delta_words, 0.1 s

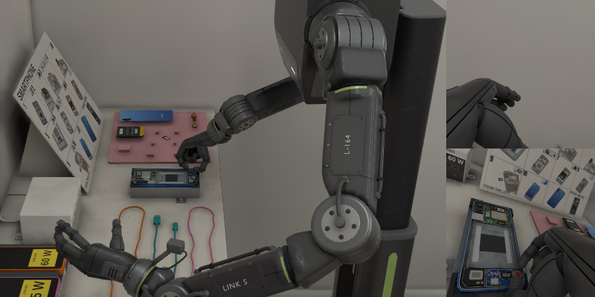R -53 936 1595, -15 97 -20, -87 -3 48, 6, tips 15 25 90, 16 50 92, 5 37 58, -8 34 51, -18 34 46. L -203 722 1039, -43 -17 89, 86 23 46, 81, tips 13 10 103, 18 -89 104, 3 -89 105, -11 -90 102, -24 -88 86. Base. Camera 971, 1 48 88, 100 -3 0

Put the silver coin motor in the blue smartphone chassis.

R left 1 up 3 open 2t500499500i500503501m500500500r500500500l500500500 L right 0 tipaway 0 B500500500
